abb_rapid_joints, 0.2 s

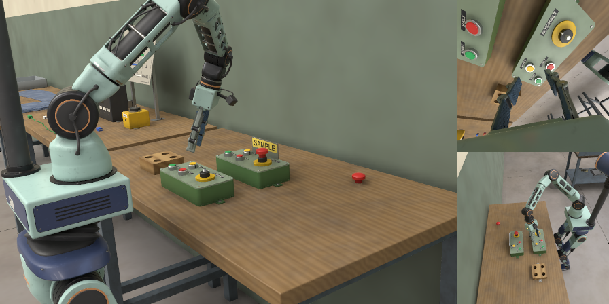R joints 20 45 54 100 -20 58 -97, 444 223 142, -23 24 -94, -71 -71 -1, 62. Torso joints 417. Base. Camera -275 -1117 522, 51 82 -27, 84 -54 -7
MoveAbsJ [20.5,45.3,54.4,100.1,-20.0,57.7,-97.2], vmax, fine, tool0;
g_MoveTo 62.3;
Set_torso [416.8];
Set_base [0.0,0.0,0.0];

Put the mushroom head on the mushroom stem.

MoveAbsJ [24.4,45.6,51.2,97.3,-16.9,55.7,-92.0], vmax, fine, tool0;
Set_base [-0.2,0.0,0.0];
